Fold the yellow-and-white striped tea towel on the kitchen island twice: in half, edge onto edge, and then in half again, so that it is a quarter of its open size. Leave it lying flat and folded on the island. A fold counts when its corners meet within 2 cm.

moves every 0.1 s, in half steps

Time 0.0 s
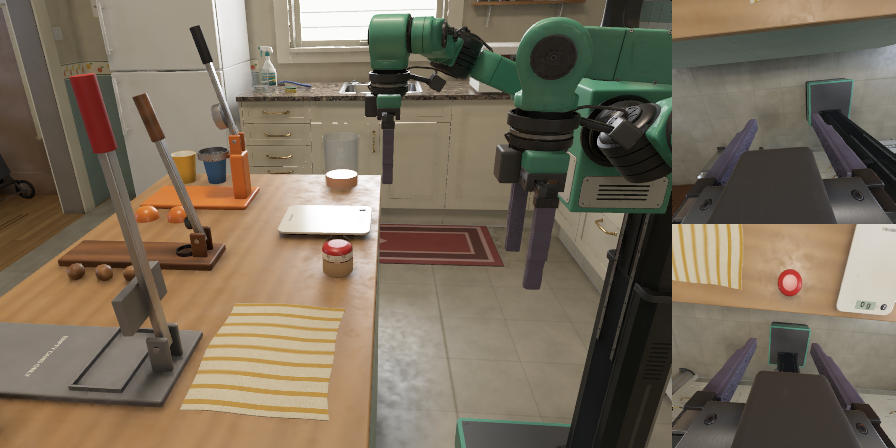C524 R521569461500600500510500599080e563522522 L552570376500600500510500599080e626518369

R502498502 L502498502
R507498517 L489504506500500502500
R515498542 L468512513501500508500
R523498569 L445520523500500512500
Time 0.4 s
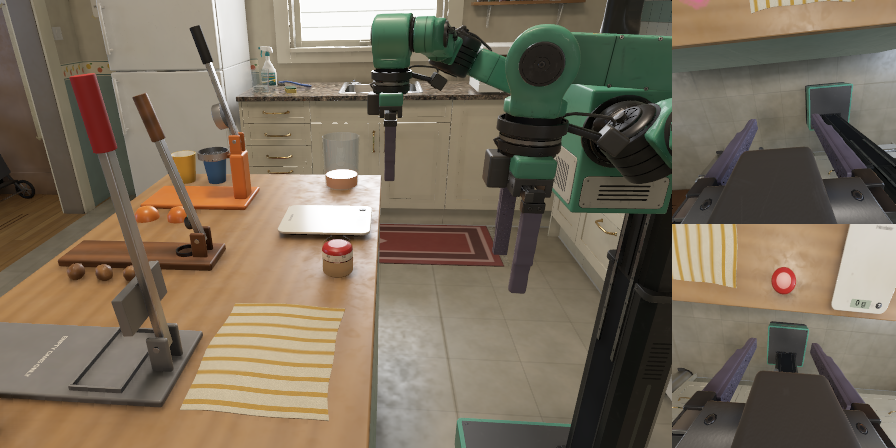C524 R523569467500600500510500599080e564521526 L547573377497600501510500599080e624519368

R528500589 L428526529500500514500
R530500599 L416530533500502516500
R532498600e534500590 L412532532503502518500
R533498598 L414532530503500520500
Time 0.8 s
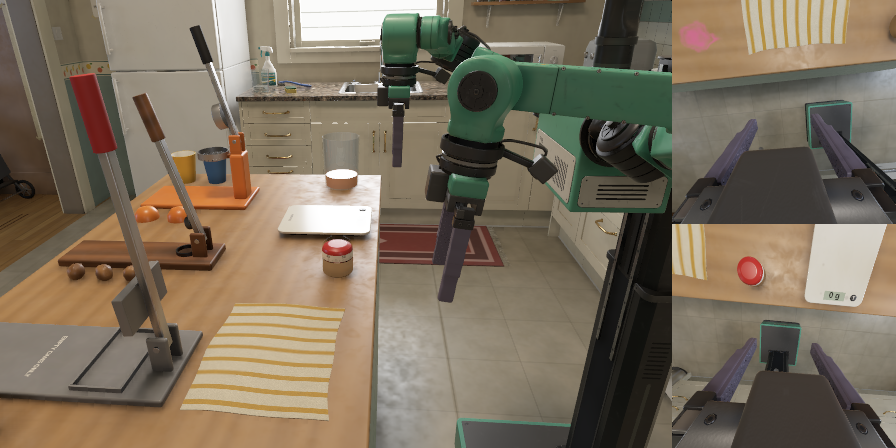C524 R529569488499600500510501599080e569522547 L528580384486599502511499599080e611526364

R535498598 L414532530501500520500
R530498588 L421528528501502518500
R523498571 L434524520502500516500e433634500
R519498558 L442522517502498514500
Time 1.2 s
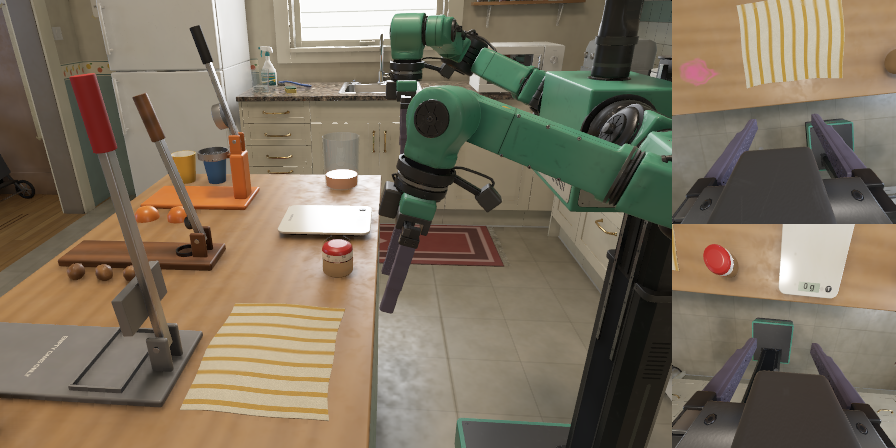C524 R535569505500600500510500599080e578525562 L512586389475597504512499599080e596547362

R518498552 L437522522500500514500
R515498546 L427528528499500516500
R511498535 L420534531499500518500
R507500517 L418542531501500518500
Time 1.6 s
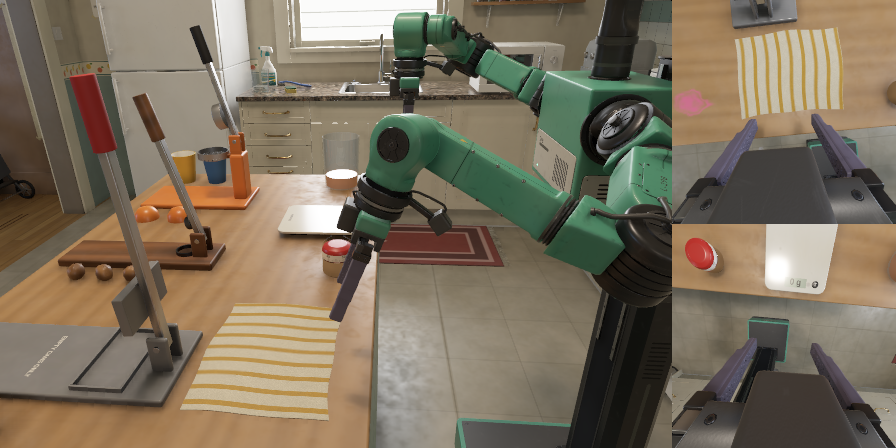C524 R537569514500600500510500599080e584527569 L495593395464593505512500599080e584564369

L423548526500500516500
R502498500 L430552521500500514500
L436556520500502510500
R504498501 L442558519499500508500
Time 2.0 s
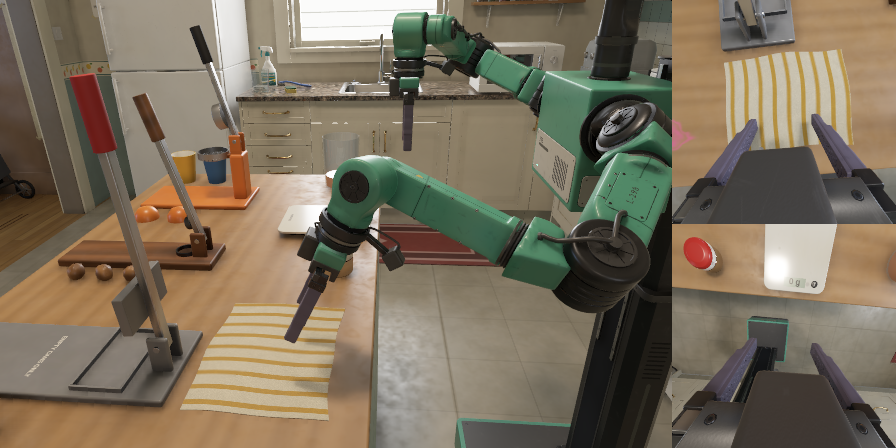C524 R537569514500600500510500599080e584527569 L480606400457590506513500599080e576571377

L450552518499500508500
L464540514501500508500
L477524508501500506500
L492510503
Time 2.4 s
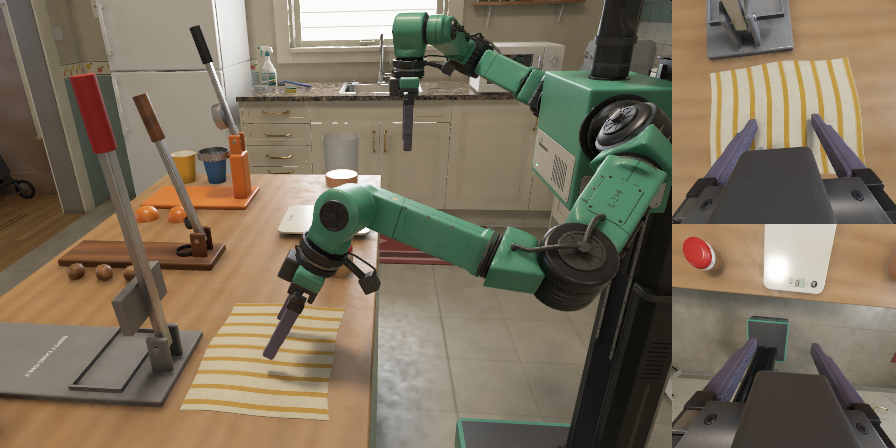C524 R537569514500600500510500599080e584527569 L472614402454589506513500599080e572575383

hold
hold
hold
hold
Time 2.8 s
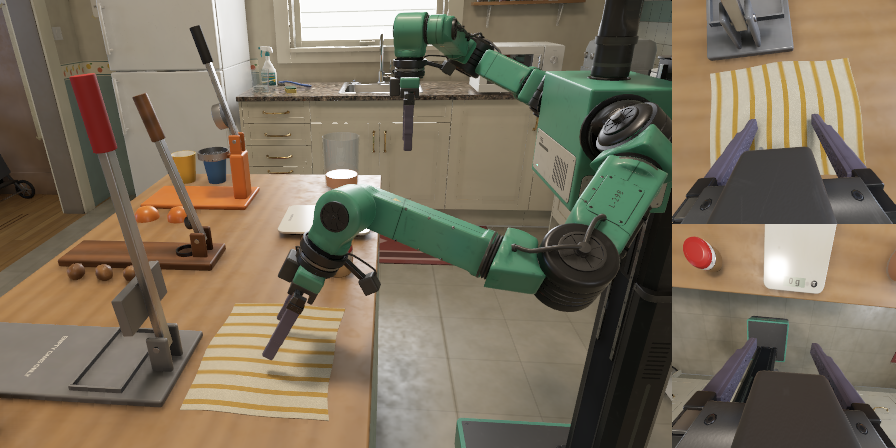C524 R537569514500600500510500599080e584527569 L472614402454588506512500599080e572575383

hold
R504498501 L504496499
hold
hold
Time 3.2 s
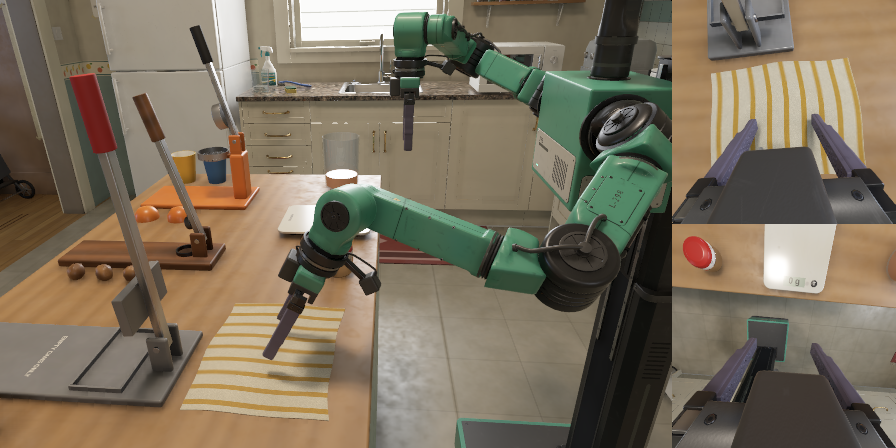C524 R538569514500600500510500599080e584527569 L472613402454588506512500599080e572575383

hold
L502498502
hold
L500500502
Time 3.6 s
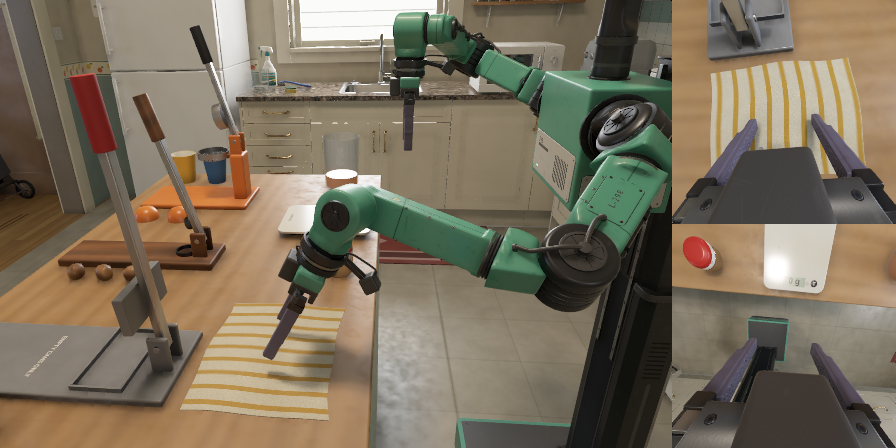C524 R537569514500600500510500599080e584527569 L472614402454588506512500599080e572575383

L500506500
L500508500
L498508500
L498508500
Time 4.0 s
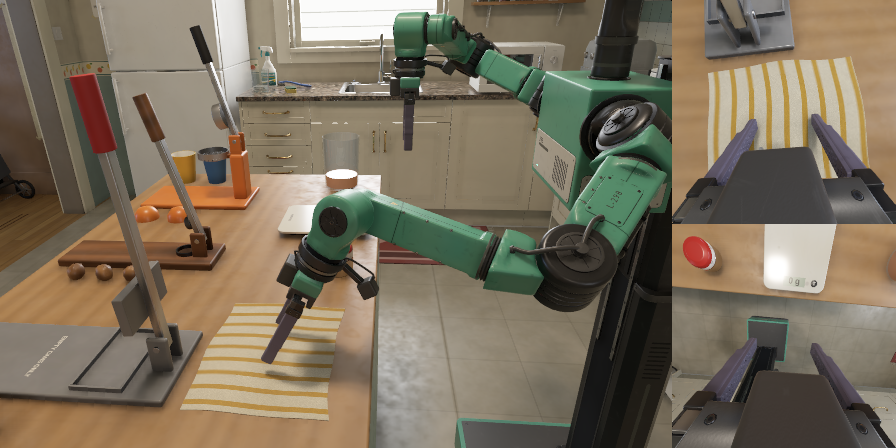C524 R538569514500600500510500599080e584527569 L472616402454588506512500599080e572576384

L500508500
L502508500
L502508502
L502508502
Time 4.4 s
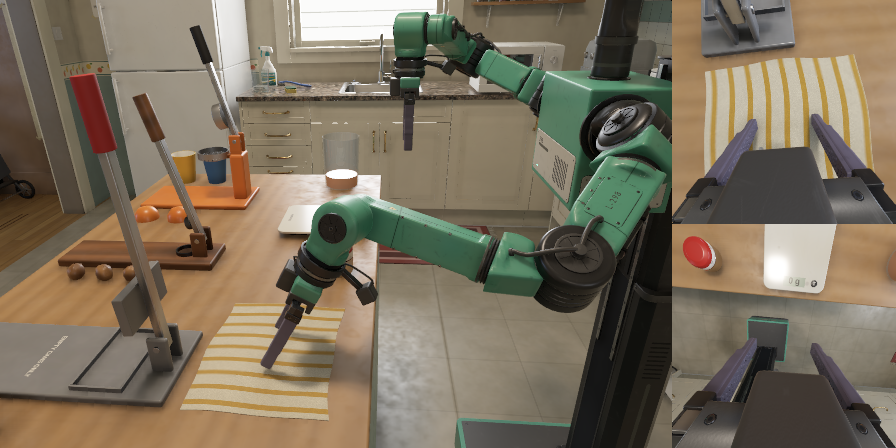C524 R538569514500600500510500599080e584527569 L471618402454588506512500599080e572576384

L502508500
L502510500
L502510502
L502508502
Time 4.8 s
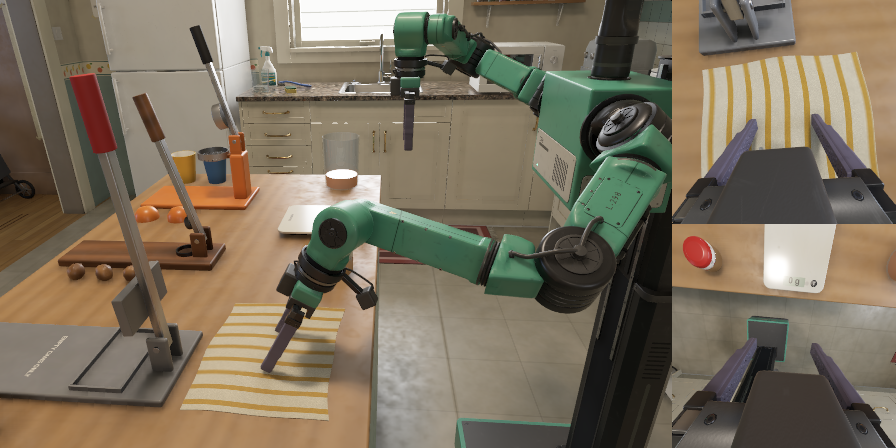C524 R538569514500600500510500599080e584527569 L471619402453588506512500599080e572577385

L502498500
hold
hold
L502498502
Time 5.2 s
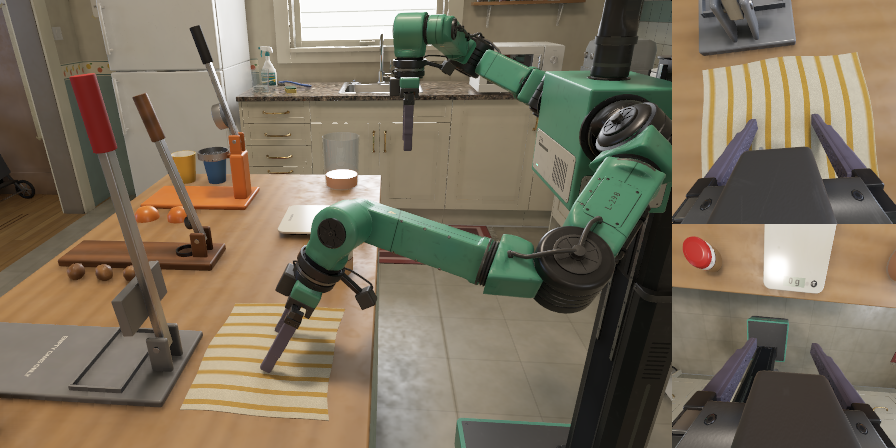C524 R537569514500600500510500599080e584527569 L471619402454588506512500599080e572577385

hold
hold
L502500502
L502504502500502500490
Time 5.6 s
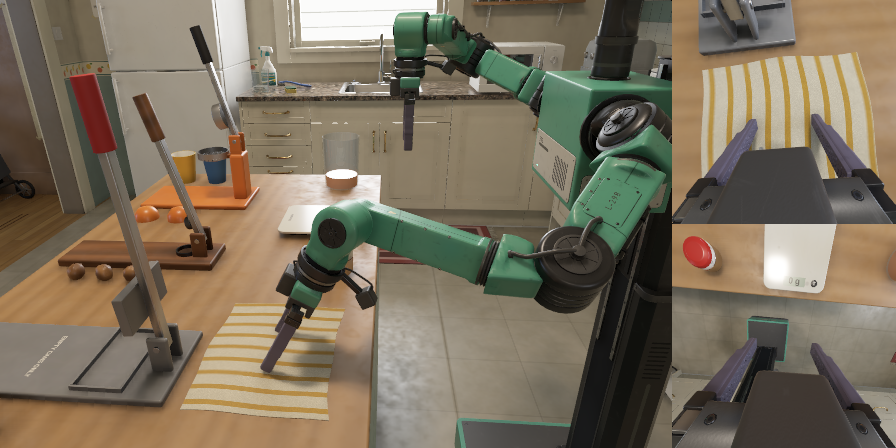C524 R538569514500600500510500599080e584527569 L471619402453588506513500599080e572577385

L504504501500502500490
L504504501500500500490
L502504500500500500490
L502504500500500500490
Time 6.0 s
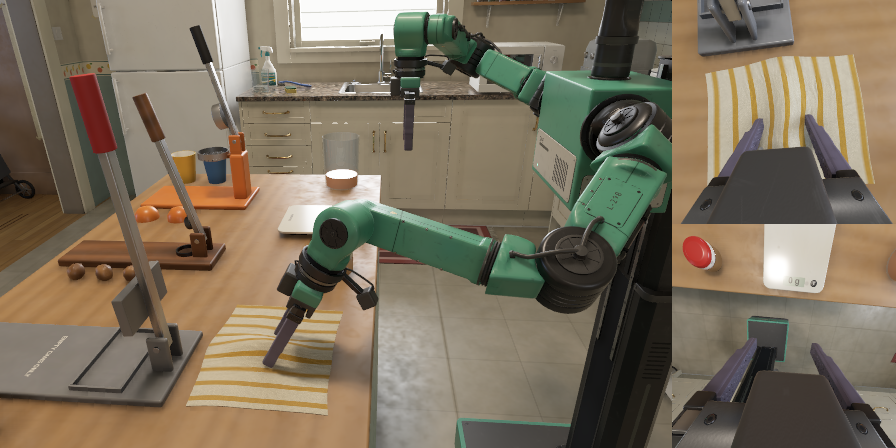C524 R538569514500600500510500599080e584527569 L471619402453588506513500599059e572577384

L504504499500500498490
L504504499500500498490
L502504500500500500490
L502504500500500500490
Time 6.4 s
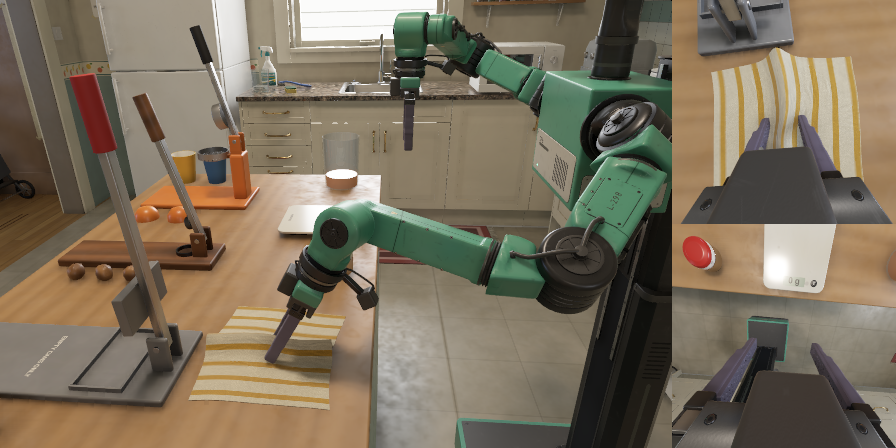C524 R538569514500600500510500599080e584527569 L471619402453588506513500599040e572577384

L502504498500500498490
L502504498500500498490
L502504500500498500490
L502504500500498500490
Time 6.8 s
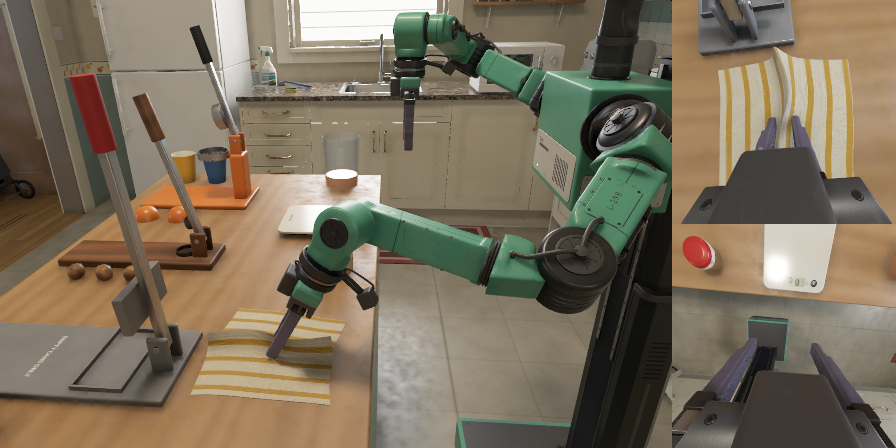C524 R538569514500600500510500599080e584527569 L471619402453588506513500599021e572577384

L502504500500500498490
L504504499500500498490
L504504499500500500494
L504504499500500500494
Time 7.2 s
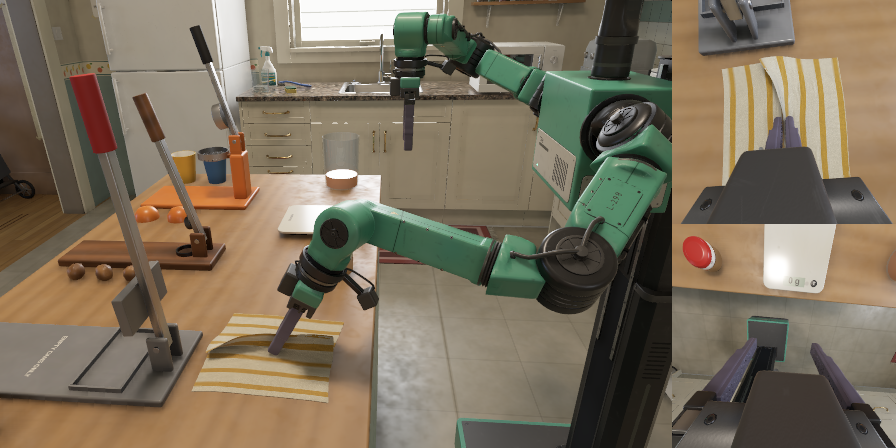C524 R538569514500600500510500599080e584527569 L471619402453588506513500599003e572577384

hold
hold
hold
hold
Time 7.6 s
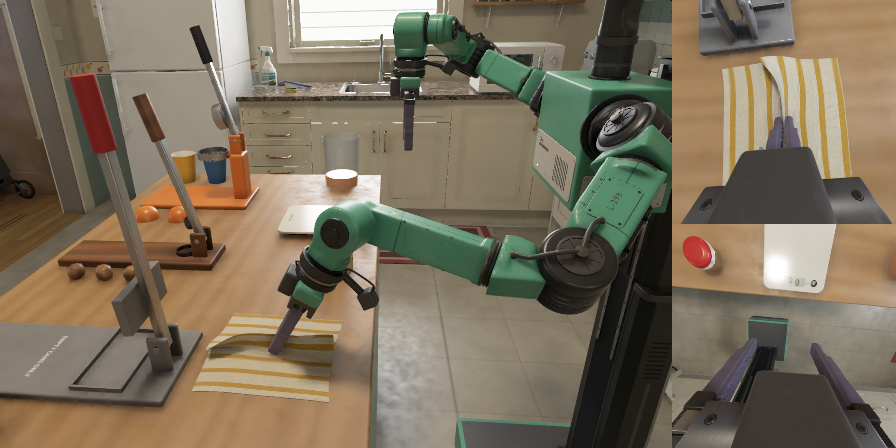C524 R538569514500600500510500599080e584527569 L471619402453588506513500599003e572577384

L502482500498500498500
L500460502494500499500
L499438504492500499500
L501428506492500499500
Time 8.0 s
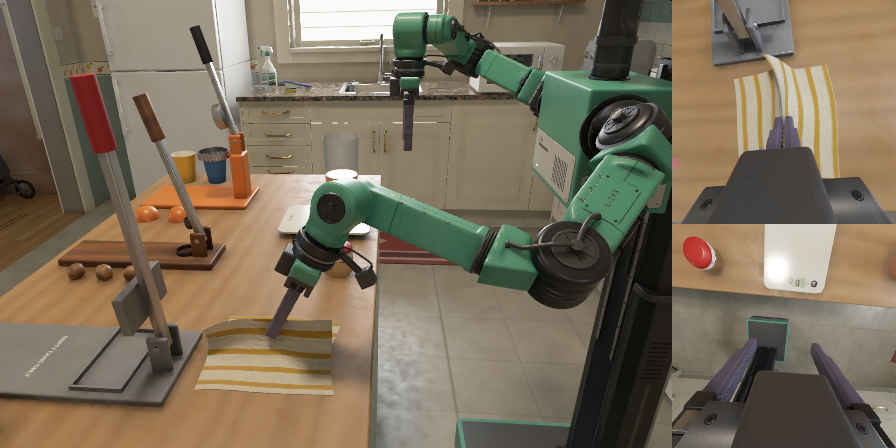C524 R537569514500600500510500599080e584527569 L471610402454589502513504599003e570575385

L504426510492500501500
L504426516490500502500
L503428518490500502500
L503430522492500501500
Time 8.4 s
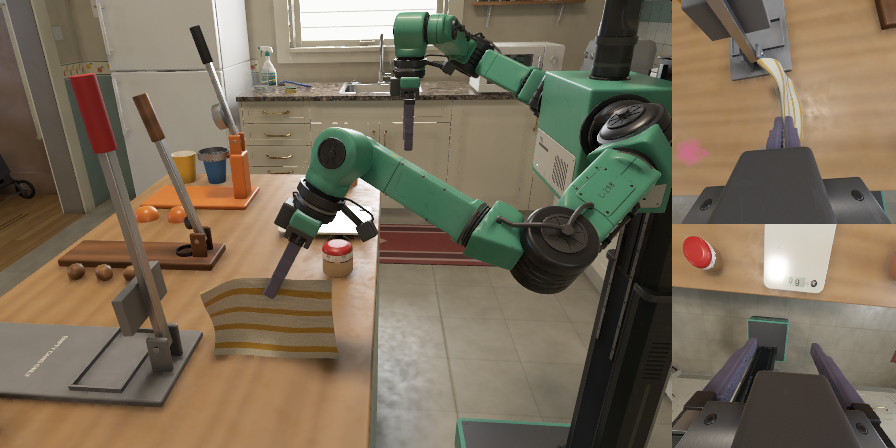C524 R538569514500600500510500599080e584527569 L471594406452588496513511599003e566570386

L509436531492500501500
L516446540492500501500
L522466553496498501500
L528484562
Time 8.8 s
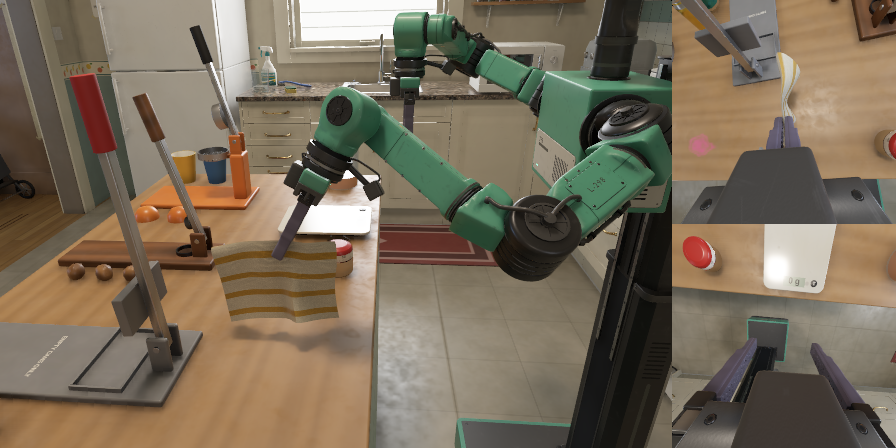C524 R538569514500600500510500599080e584527569 L475584416452587492512516598003e562568390

L531494566500498498500
L530496564500498498500
L531496566500498500500
L532498564500496500500e488502524
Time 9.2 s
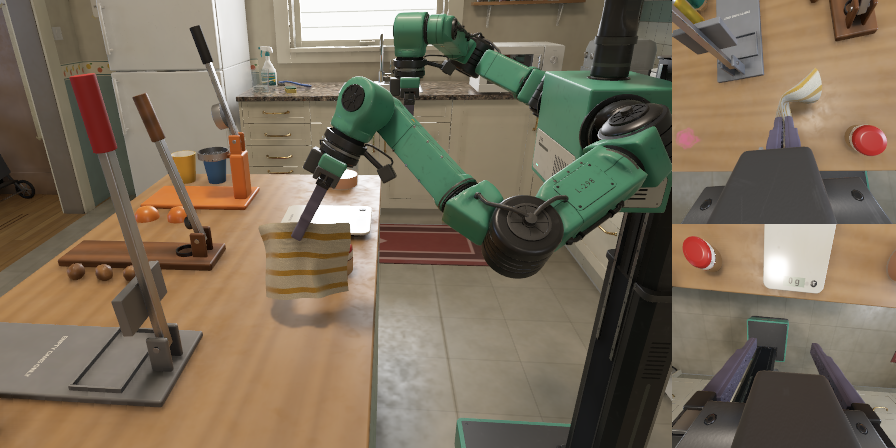C524 R537569514500600500510500599080e584527569 L481584430452587491510516598003e560570395

L527498555
L521498541
L512498522
L505498505
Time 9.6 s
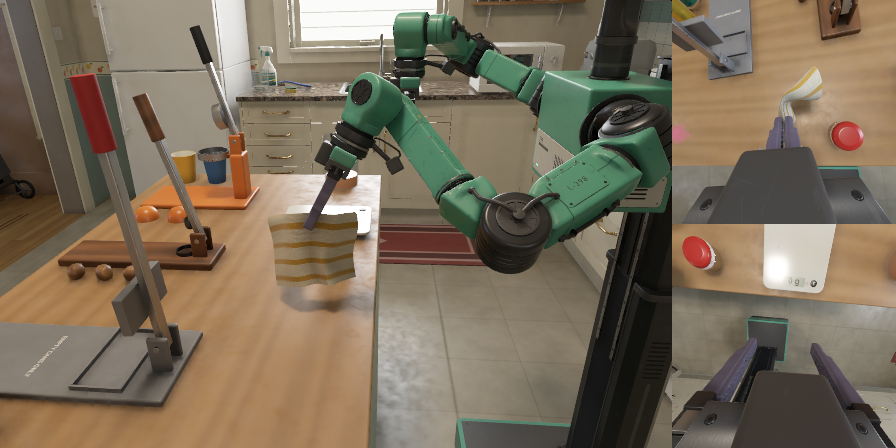C524 R538569514500600500510500599080e584527569 L485584438453588490509516598003e558570399

hold
hold
L502498500
hold
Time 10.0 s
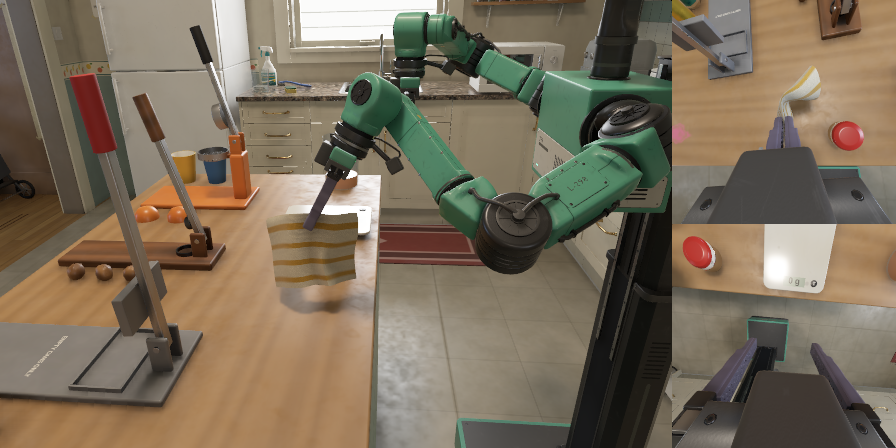C524 R538569514500600500510500599080e584527569 L485584438453588490509516598003e558570399

hold
hold
hold
hold
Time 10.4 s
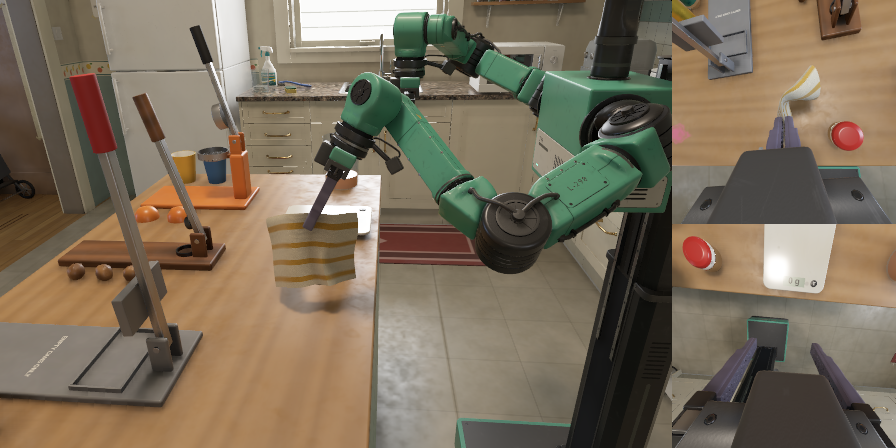C524 R538569514500600500510500599080e584527569 L485584438453588490509516598003e558570399

hold
hold
hold
hold
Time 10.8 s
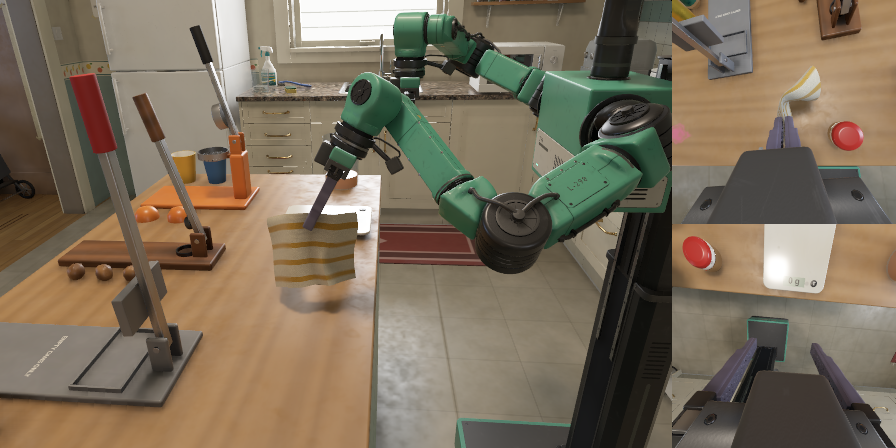C524 R538569514500600500510500599080e584527569 L485584438453588490509516598003e558570399

hold
hold
hold
hold
